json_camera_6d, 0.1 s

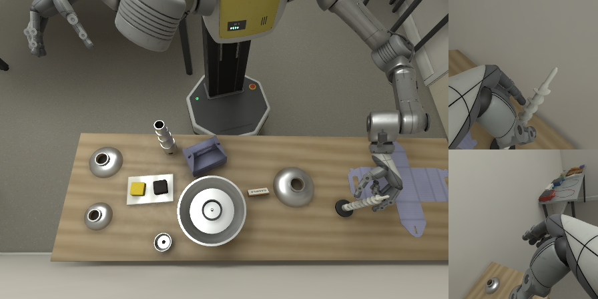R -401 -256 592, 16 95 26, -98 19 -10, 104, tips 9 -10 133, 25 112 135, 7 113 135, -11 113 131. L 428 153 713, -56 79 24, -77 -61 21, 26, tips 14 -21 134, 17 -80 135, 7 -47 80, -11 -43 71. Camera 845, 4 -36 -93
{"right": {"position": [-0.401, -0.256, 0.592], "rotation": [0.150, 0.240, -0.959, -0.976, 0.192, -0.104], "gripper": 0.104, "thumb": [0.009, -0.010, 0.133], "index": [0.025, 0.112, 0.135], "middle": [0.007, 0.113, 0.135], "ring": [-0.011, 0.113, 0.131]}, "left": {"position": [0.428, 0.153, 0.713], "rotation": [-0.307, 0.068, -0.949, -0.769, -0.606, 0.205], "gripper": 0.026, "thumb": [0.014, -0.021, 0.134], "index": [0.017, -0.080, 0.135], "middle": [0.007, -0.047, 0.080], "ring": [-0.011, -0.043, 0.071]}}

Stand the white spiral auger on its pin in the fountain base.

{"right": {"position": [-0.401, -0.256, 0.592], "rotation": [0.150, 0.239, -0.960, -0.976, 0.192, -0.104], "gripper": 0.104, "thumb": [0.009, -0.010, 0.133], "index": [0.025, 0.112, 0.135], "middle": [0.007, 0.113, 0.135], "ring": [-0.011, 0.113, 0.131]}, "left": {"position": [0.428, 0.152, 0.713], "rotation": [-0.306, 0.067, -0.949, -0.769, -0.605, 0.205], "gripper": 0.020, "thumb": [0.015, -0.025, 0.134], "index": [0.017, -0.076, 0.135], "middle": [0.007, -0.047, 0.080], "ring": [-0.011, -0.044, 0.071]}}
